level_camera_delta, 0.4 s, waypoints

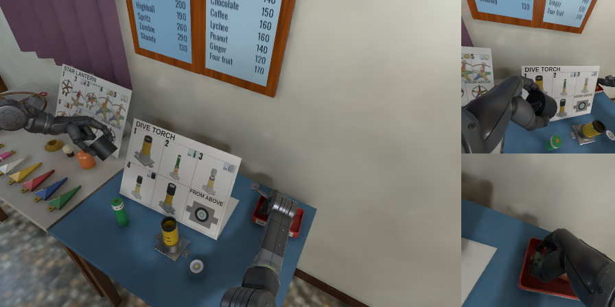R 183 792 581, -29 94 18, 53 0 85, 20, tips 17 22 124, 16 70 125, 6 45 63, -10 42 56, -22 41 51. L -354 538 597, 66 71 -25, -36 0 -93, 51, tips 15 -13 124, 24 -79 125, 6 -79 126, -10 -43 56, -22 -42 51. Base. Camera 819, 5 67 74, 100 -7 0

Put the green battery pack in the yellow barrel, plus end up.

R500492500500500500505t498497500i499504500m500498507r500498506l500499503 L500499500500500500485t500477496i499511498m500512497r500501500l501501501 B500500500
